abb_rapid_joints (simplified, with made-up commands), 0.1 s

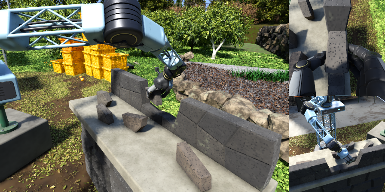R joints 45 81 58 72 -27 53 5, 874 -58 163, 9 60 -79, 99 -16 0, 52, tips 0 -39 176, 30 36 178, 0 37 178, -30 37 178. Torso joints 613. Camera 105 -784 568, 63 68 -37, 74 -67 3
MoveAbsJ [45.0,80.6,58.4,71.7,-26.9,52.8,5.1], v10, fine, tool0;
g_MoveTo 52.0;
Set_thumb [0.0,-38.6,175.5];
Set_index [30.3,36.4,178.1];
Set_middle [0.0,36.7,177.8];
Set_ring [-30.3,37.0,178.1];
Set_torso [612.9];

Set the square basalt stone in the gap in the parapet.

MoveAbsJ [44.4,81.6,58.5,70.2,-27.1,53.9,3.0], v80, fine, tool0;
g_MoveTo 37.0;
Set_thumb [0.0,-14.3,168.6];
Set_index [30.3,21.6,175.2];
Set_middle [0.0,22.1,174.9];
Set_ring [-30.3,22.4,175.0];
